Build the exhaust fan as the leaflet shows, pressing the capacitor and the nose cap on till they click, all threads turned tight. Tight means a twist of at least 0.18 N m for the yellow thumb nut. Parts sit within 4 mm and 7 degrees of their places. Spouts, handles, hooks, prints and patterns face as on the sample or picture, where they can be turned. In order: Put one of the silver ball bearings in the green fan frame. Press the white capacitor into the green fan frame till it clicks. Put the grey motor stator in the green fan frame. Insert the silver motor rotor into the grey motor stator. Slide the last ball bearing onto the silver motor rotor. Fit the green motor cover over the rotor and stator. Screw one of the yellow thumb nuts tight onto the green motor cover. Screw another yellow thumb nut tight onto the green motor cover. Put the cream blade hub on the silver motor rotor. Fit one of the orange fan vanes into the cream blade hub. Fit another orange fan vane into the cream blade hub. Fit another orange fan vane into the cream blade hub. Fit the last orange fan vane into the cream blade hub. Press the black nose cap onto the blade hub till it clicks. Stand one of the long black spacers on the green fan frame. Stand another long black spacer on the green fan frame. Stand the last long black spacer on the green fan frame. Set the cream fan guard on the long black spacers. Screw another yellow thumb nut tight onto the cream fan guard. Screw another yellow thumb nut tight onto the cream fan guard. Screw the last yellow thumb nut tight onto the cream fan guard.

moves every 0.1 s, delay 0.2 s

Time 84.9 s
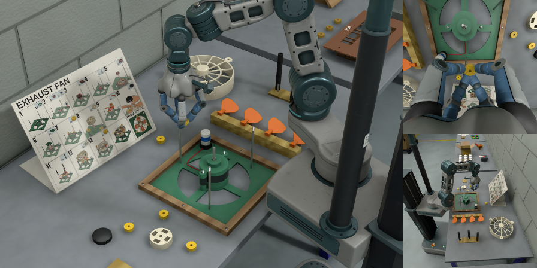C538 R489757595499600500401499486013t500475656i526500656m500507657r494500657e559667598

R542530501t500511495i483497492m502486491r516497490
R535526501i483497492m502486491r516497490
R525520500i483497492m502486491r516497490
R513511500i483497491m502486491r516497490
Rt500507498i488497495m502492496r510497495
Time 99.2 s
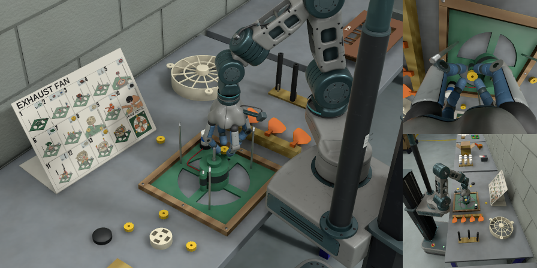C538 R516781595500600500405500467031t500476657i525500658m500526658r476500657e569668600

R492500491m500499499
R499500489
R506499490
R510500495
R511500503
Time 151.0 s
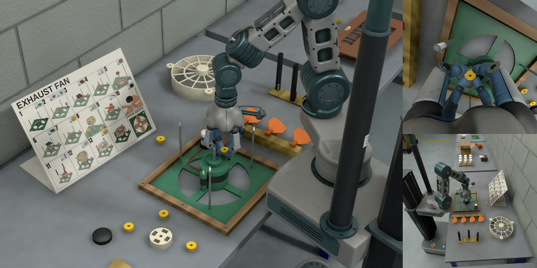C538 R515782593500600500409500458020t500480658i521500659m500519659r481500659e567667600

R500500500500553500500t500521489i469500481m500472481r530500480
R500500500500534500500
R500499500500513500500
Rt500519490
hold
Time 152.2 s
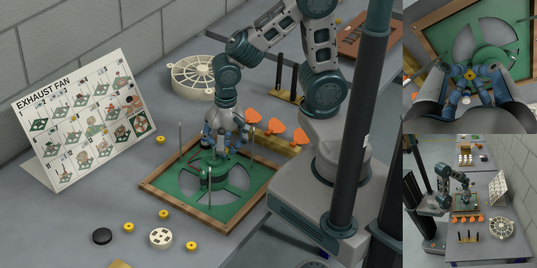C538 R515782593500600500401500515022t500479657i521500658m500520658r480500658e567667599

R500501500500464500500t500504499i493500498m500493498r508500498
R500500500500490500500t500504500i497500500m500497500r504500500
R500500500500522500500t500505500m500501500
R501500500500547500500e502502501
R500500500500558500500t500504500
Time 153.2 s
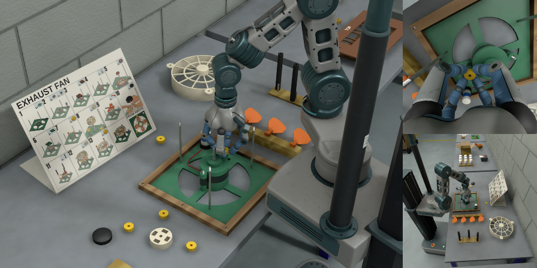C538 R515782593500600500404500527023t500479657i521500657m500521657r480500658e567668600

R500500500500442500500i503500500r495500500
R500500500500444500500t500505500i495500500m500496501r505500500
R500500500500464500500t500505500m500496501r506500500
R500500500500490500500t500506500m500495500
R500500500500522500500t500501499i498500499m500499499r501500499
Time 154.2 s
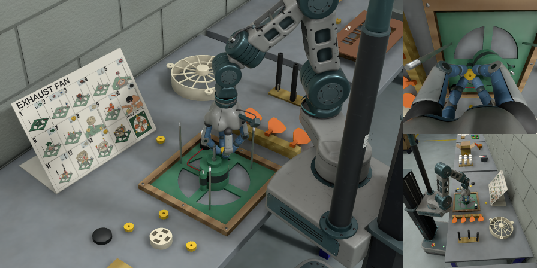C538 R515782593500600500400500497020t500480657i520500657m500519657r481500657e567667600

R500499500500478500500t500496500i505500500m500505500r495500500
R500500500500453500500t500495500i506500500m500506500r494500500
R500500500500442500500i504500500r495500500
R500500500500444500500t500505500i494500500m500495500r506500500
R500500500500464500500t500505500i494500500m500495500r506500500
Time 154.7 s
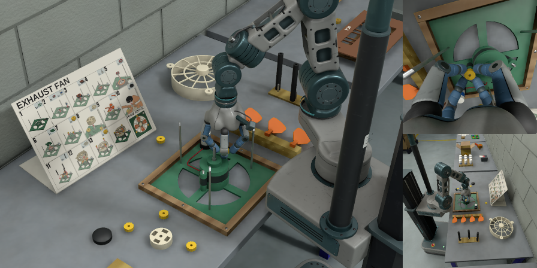C538 R515782593500600500400500495028t500477657i524500658m500523657r477500658e567667599

R500500500500490500500t500505500i494500499r506500499
R500500500500522500500i499500499m500495500r504500499
R500500500500547500500t500504498i493500497m500495498r506500497
R500500500500558500500t500507496i487500494m500490495r512500494
R500500500500556500500t500510495i483500492m500486492r516500492e501502501
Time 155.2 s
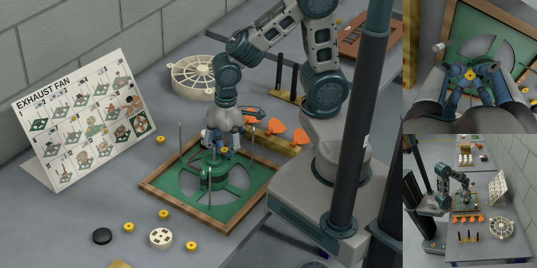C538 R515782593500600500406500465021t500480658i521500658m500520658r481500658e567667599

R500500500500536500500
R500499500500514500500
Rt500507497i487500494m500489495r512500494
Rt500506497i489500495m500492496r510500495
Rt500505498i492500496m500494497r508500496
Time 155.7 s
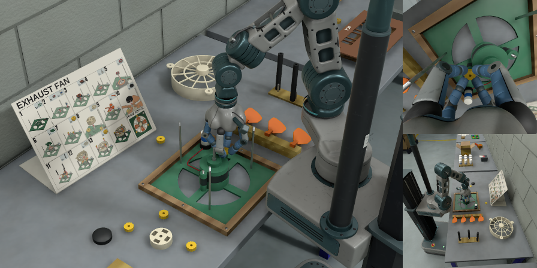C538 R515782593500600500404500529019t500481657i520500657m500519657r482500657e567668600

Rt500502499i497500499m500498499r503500499
R500499500500496500500t500499500i501500500m500501500r499500500
R500500500500476500500t500497500i503500500m500503500r497500500
R500500500500454500500t500496500i504500500m500504500r496500500
R500500500500442500500
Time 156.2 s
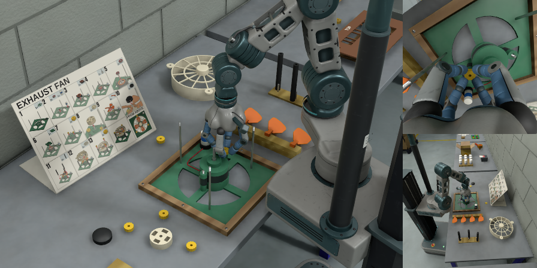C538 R515782593500600500404500526021t500480657i521500658m500520657r481500658e567668600

R500500500500444500500t500504501i495500500m500496501r505500500
R500500500500464500500t500504501i495500500m500496501r505500500
R500500500500490500500t500505500i494500500m500495500r505500500
R500500500500522500500t500502498i497500498m500497498r503500498
R500500500500547500500t500506496i491500495m500492495r509500495
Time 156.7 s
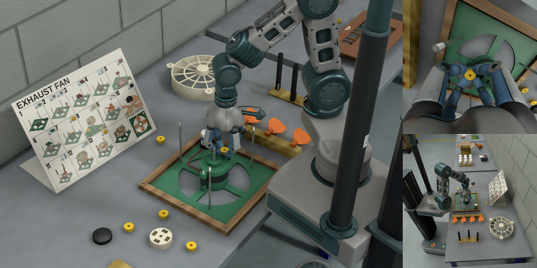C538 R515782593500600500417500445022t500480658i521500658m500520658r481500658e567668600

R500500500500558500500t500509495i485500492m500486493r514500492
R500500500500556500500t500507497i488500494m500489495r512500494
R500499500500536500500t500502500i497500499m500497499r503500499
R500499500500511500500t500498501i502500501m500502501r498500501
R500499500500479500500t500496501i504500501m500504501r496500501
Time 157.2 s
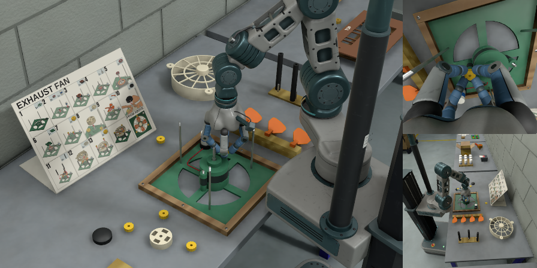C538 R515782593500600500401500516019t500481657i520500657m500519657r482500657e567667600

R500500500500453500500t500494500i506500500m500506500r494500500
R500500500500441500500
R500500500500444500500t500506500i494500500m500494500r505500500
R500500500500464500500t500505500i494500500m500495500r506500500
R500500500500490500500t500506500i494500500m500495500
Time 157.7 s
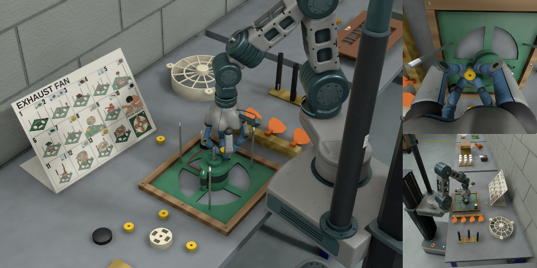C538 R515782593500600500407500463031t500475658i526500658m500524657r476500658e567667600

R500500500500522500500t500502498i496500498m500497498r503500498
R500500500500547500500t500506497i491500495m500492496r508500496
R500500500500559500500t500509495i485500492m500486492r514500492
R500500500500556500500t500510495i484500492m500485492r515500492
R500499500500536500500
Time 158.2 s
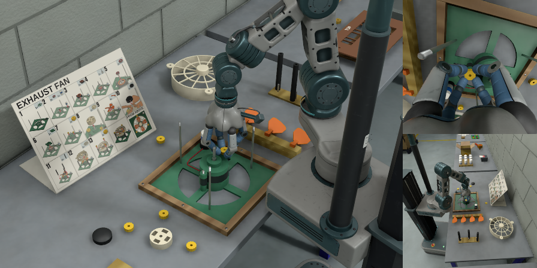C538 R515782593500600500403500475021t500480657i521500658m500520657r481500658e567667599

R499499500500514500500t500507497i488500494m500488494r512500494
Rt500506497i489500495m500490495r510500495
Rt500507497i487500494m500488495r512500494
Rt500506497i490500495m500490495r510500495
R500499500500501500500t500502499i497500498m500497498r503500498
Rt500499500i501500500m500501500r499500500
Rt500497500i503500500m500503500r497500500
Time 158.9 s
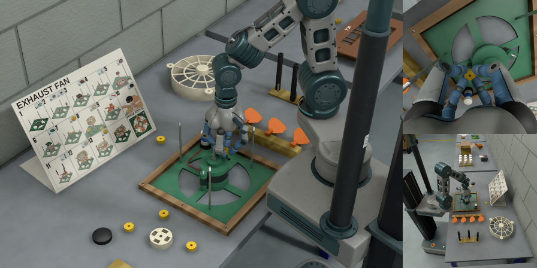C538 R515782593500600500404500528019t500480657i520500657m500519657r481500657e566667599

R500499500500496500500t500496500i504500500m500504500r496500500
R500500500500475500500
R500500500500453500500r497500500
R500500500500444500500r498500500
R500500500500447500500t500504500i495500500m500496500r504500500
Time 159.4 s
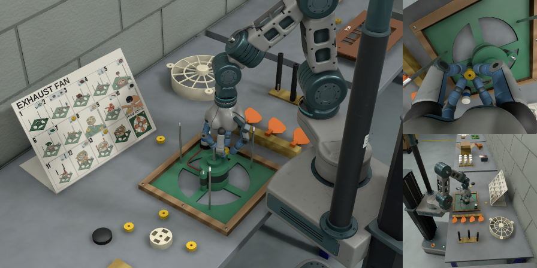C538 R515782593500600500400500505028t500476657i524500657m500523657r477500657e567667599

R500500500500466500500
R500500500500486500500t500504500i495500500
Rt500504500i499500500m500496500r505500500
R500500500500505500500t500499500m500496500r505500500
R500500500500524500500t500504499i492500497m500495498r506500498e502504502
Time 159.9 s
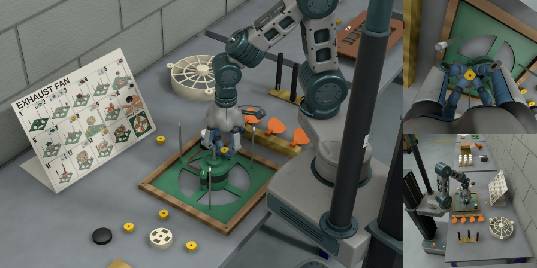C538 R515782593500600500416500445023t500479657i521500658m500521657r480500657e567667599

R500500500500545500500t500513494i478500489m500482490r518500490
R501500500500555500500t500520489i469500481m500473483r527500482
R500500499500553500500
R500500500500534500500t500519488i469500480m500471481r530500480
R500499500500514500500t500521487i466500477m500468478r533500477
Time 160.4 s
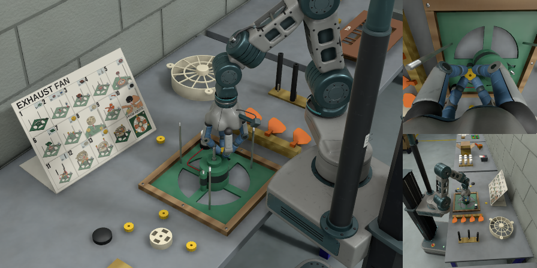C538 R515782593500600500400500496018t500481657i519500657m500518657r483500657e567668600

Rt500522487i465500476m500466477r534500476
Rm500466476
Rt500517491i473500484m500474484r527500483
R499499500500502500500t500506497i490500495m500491495r510500495
R499499500500503500500t500499500i501500500m500501500r499500500
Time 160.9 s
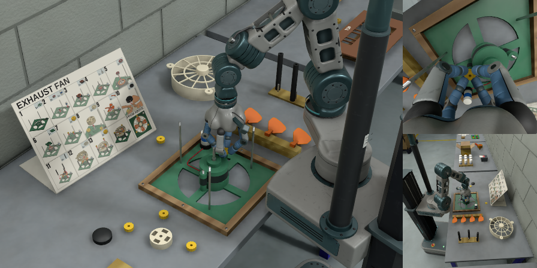C538 R515782593500600500404500526017t500482656i518500657m500518656r483500657e567668600

Rt500497500i503500500m500503500r497500500
R500500500500497500500t500497500i504500500m500504500r496500500
R500500500500476500500
R500500500500453500500
R500500500500443500500
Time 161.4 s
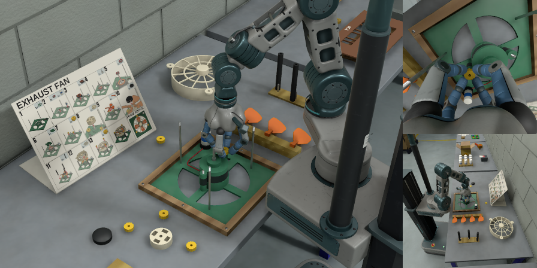C538 R515782593500600500403500523024t500478656i522500657m500521657r479500657e567668600

R501500500500446500500t500503501i496500500m500497501r504500500
R501500500500466500500
R500500500500487500500t500503500i496500500r504500500
Rt500505500i498500500m500495500r499500500
R500500500500504500500t500506497i491500496m500491496r509500496
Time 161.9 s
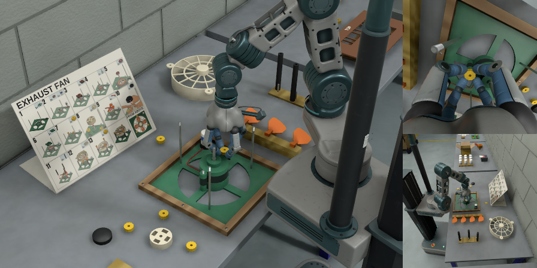C538 R515782593500600500415500447023t500479657i521500657m500521657r480500657e567668600

R500500500500524500500t500517490i474500484m500474484r527500484
R500500500500545500500t500527482i460500471m500460470r540500471
R500500500500556500500t500529481i458500467m500458466r542500467
R500499500500554500500t500528481
R500499500500535500500
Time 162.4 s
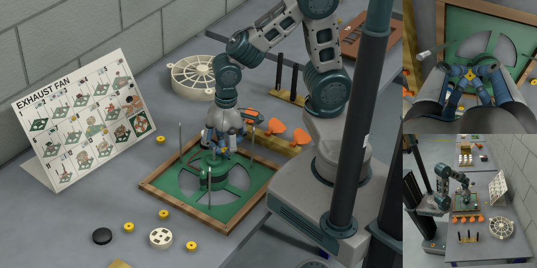C538 R515782593500600500403500476017t500482656i518500656m500518657r483500657e567668600

hold
Rt500527482
hold
Rt500521487i467500478m500467477r533500477
Rt500508496i488500494m500488494r512500494
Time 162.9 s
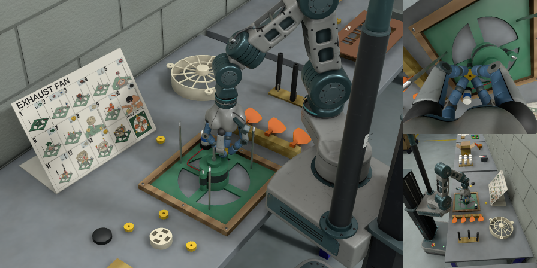C538 R515782593500600500403500525016t500482656i518500656m500518657r483500656e567668600

Rt500499500i501500500m500501500r499500500
Rt500497500i503500500m500503500r497500500
R499499500t500496500i504500500m500505500r496500500
hold
Rt500498500
Rm500502500r498500500
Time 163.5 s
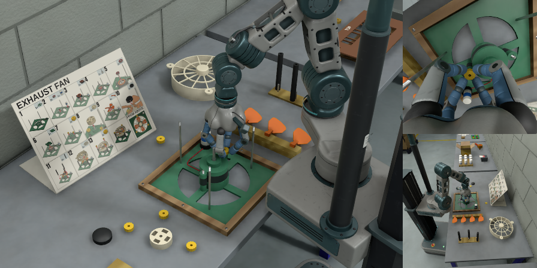C538 R515782593500600500403500526026t500477656i523500657m500523657r478500657e567668600

Ri502500500m500502500r497500500
R501501500r498500500
hold
hold
hold
R499489499
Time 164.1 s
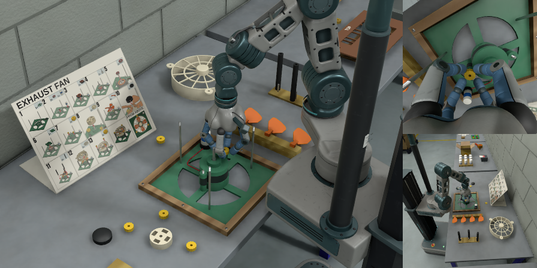C538 R515782593500600500404500526030t500477656i524500656m500525657r476500657e567668600

R498476498500499500500t500498500i503500501m500501500r498500500
R495465494500498500500t500497501
R490461489500497500500m500502500
R482469481500495499500r499500500
R476482474500494499500t500499500
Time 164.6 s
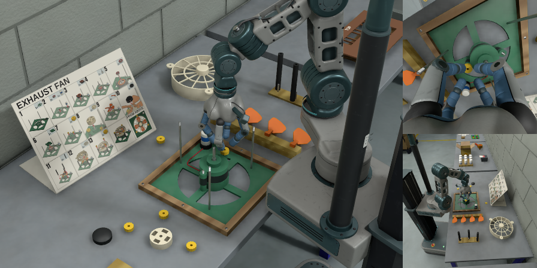C538 R513769590499600500403499524033t500474657i526500657m500526657r474500657e574666600

R469497466500492500500t500499500i501500500
R465506461500490500500
R464510460500490500500
R464512460500490500500
R464512461499490501500
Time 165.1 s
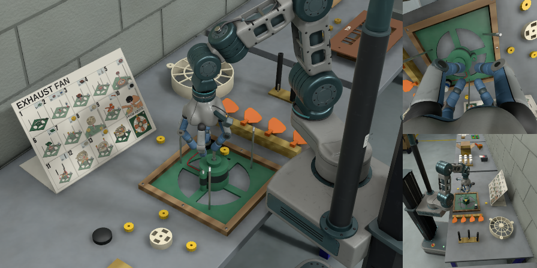C538 R499766575500600500401500511035t500473657i527500657m500527657r474500657e562667595

R465513462499491501500
R471519468500492501500e467515479
R478527475500494501500
R482537480500495501500
R482543481499495501500
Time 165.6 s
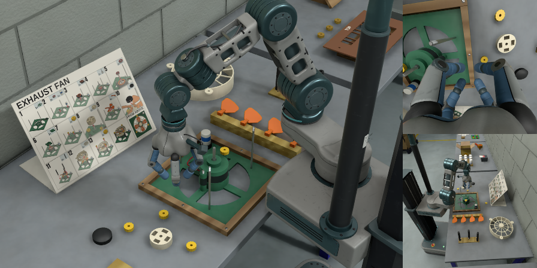C538 R480777555500600501400501494035t500473657i527500657m500527657r474500657e536675581

R485540484499496500500
R490530489500497501500
R495516495
hold
hold
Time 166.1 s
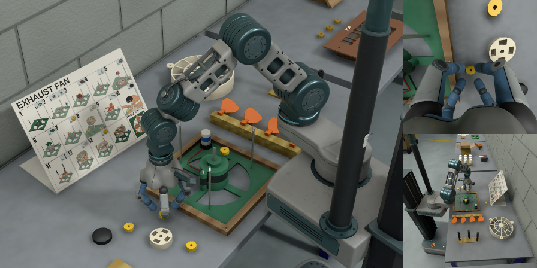C538 R474794547500600501401500487035t500473657i527500657m500527657r474500657e524683573

hold
R500500500
hold
hold
R500507500
R500513500
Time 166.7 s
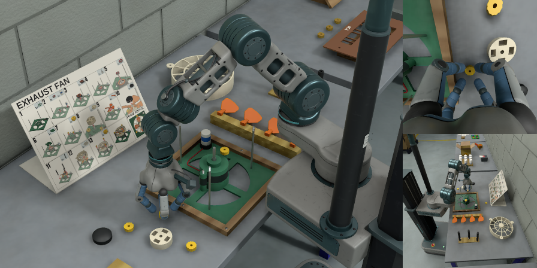C538 R474794547500600500401500487035t500473657i527500657m500527657r474500657e524683573

R500514500
R500510500
R501506500
hold
hold
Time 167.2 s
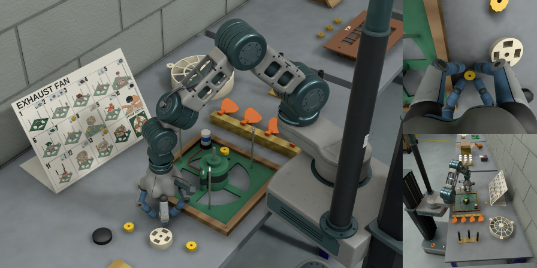C538 R474799547500600500401500487035t500473657i527500657m500527657r474500657e522686571

hold
Rt500511500i489500500m500489500r511500500
Rt500512500
Rt500504500i497500500m500497500r503500500
Rt500503498i494500497m500494497r505500497
Rt500507495i486500492m500486492r513500493
Rt500512493i481500489m500480489r519500489
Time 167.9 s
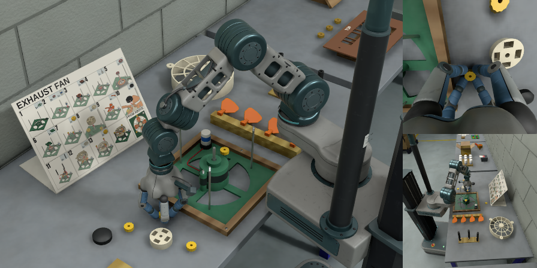C538 R474799547500600500401500487022t500480658i521500658m500521658r480500658e522686571

Ri482500491r517500491
Rt500510495i483500491m500483491
hold
hold
R505487505500498500500
R510473510500495500500
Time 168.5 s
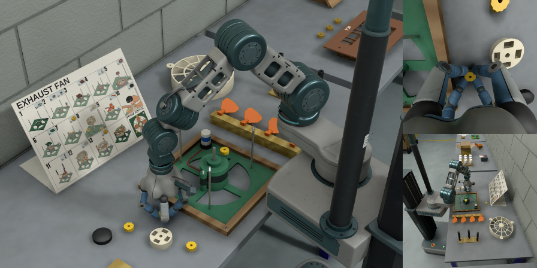C538 R474800547500600500401500487018t500482656i519500656m500519656r481500656e522686571

R518463518500492500500
R524460523500489499500
R527459525500488499500
R527458525500488499500
R526460525500488499500
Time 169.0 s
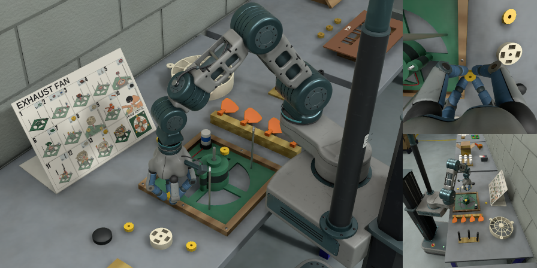C538 R482783555499600500403499474018t500482656i519500656m500519656r481500656e537675582

R525464524500488499500
R523481521500490499500
R520500519501491499500
R517515517501492499500
R515519515500493499500
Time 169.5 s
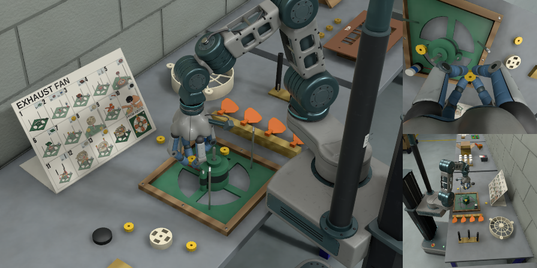C538 R494768567499600499410499457018t500482656i519500656m500519656r481500656e553669591

R510514509
R504505503500498500500
hold
hold
Rt500509496
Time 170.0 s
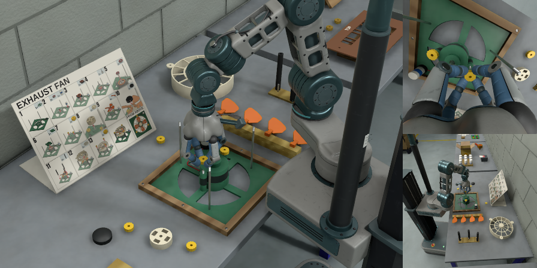C538 R500774573500600500415500448018t500482656i519500656m500519656r481500656e556669593

hold
hold
R500504500
R499509500
R499513500
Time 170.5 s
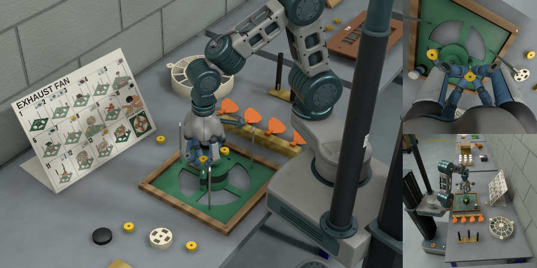C538 R500774573500600500415500448019t500482656i519500656m500519656r481500656e556669593

R500515500
R501512500
R500508500
R500506500
R500506500
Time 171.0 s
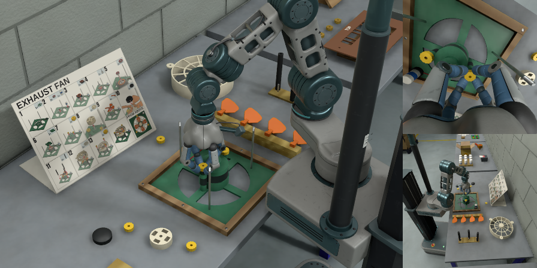C538 R500780573500600500415500448019t500482656i519500656m500519656r481500656e553670592

hold
hold
hold
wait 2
R500499500500524500500t500514493i476500486m500476486r524500486
R499497500500547500500t500515492i474500485m500474485r526500485
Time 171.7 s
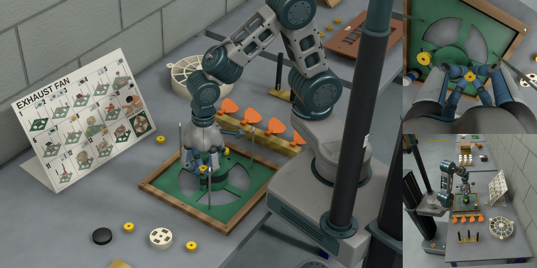C538 R500782573500600500415500448019t500482656i519500656m500519656r481500656e552670591

R499497500500556500500i474500484m500474484r526500484
R499497500500553500500t500511494i480500489m500480489r520500489
R500497500500534500500t500504498i493500497m500493497r507500497e503502502
Rt500499500i501500500m500501500r499500500
R500496500500495501500t500497500i503500500m500503500r497500500
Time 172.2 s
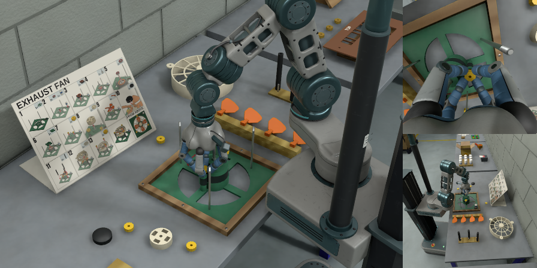C538 R500782573501600500403501524018t500482656i519500656m500519656r482500656e551670591

R500496500500486500500t500500499i500500499m500500499r500500499
R500497500500483500500t500499499i501500499m500501499r499500499
R500499501500483500500
R497500504500489500500t500499500m500501500
R494501506
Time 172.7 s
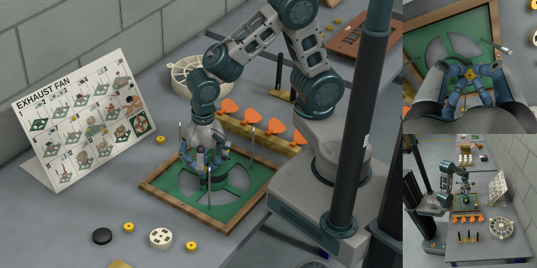C538 R500780573500600500400500507024t500479656i522500656m500522656r479500656e553670592

R494501500
R496500492t500498501i501500501m500502501r498500501
R502500489t500502499i496500499m500497499r503500499
R507501491t500507497i491500496m500491496r508500496
R511501498t500509496i487500494m500487494r513500494
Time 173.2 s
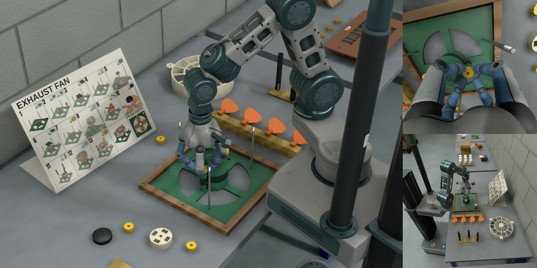C538 R498780572500600500400500503029t500475657i523500657m500522656r478500656e551671591

R512501504t500506498i491500496m500491496r514500494
R507501508t500494503i509500504m500508504r497500502
R501502511m500510505r491500504
R494503510t500494503m500511505
R489504504m500511505r495500502
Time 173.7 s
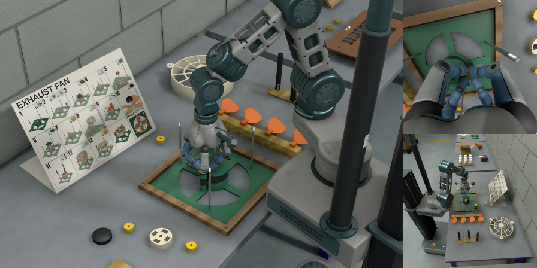C538 R501780573499600500400499503022t500477656i520500655m500518655r480500656e555670592

R490503495i503500502m500503501r499500500
R495503490m500498499
R502501489
R508500491i499500500
R511500499t500502499
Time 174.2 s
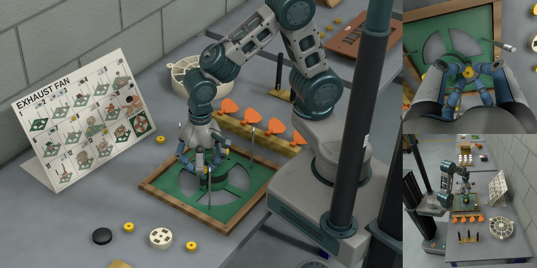C538 R498781572500600500400500503034t500474658i526500658m500526658r475500657e551671591

R511500506r502500500
R504500510
R498500512
R492500509m500497499
R489501502i499500499r497500501
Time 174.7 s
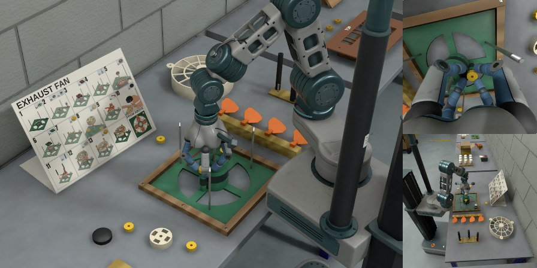C538 R501781573500600500400500503032t500476657i525500658m500527658r477500657e554670592

R489501494i496500498
R495500489i495500498
R502499488t500501500i497500499
R508499491i499500500
R511500499t500502500
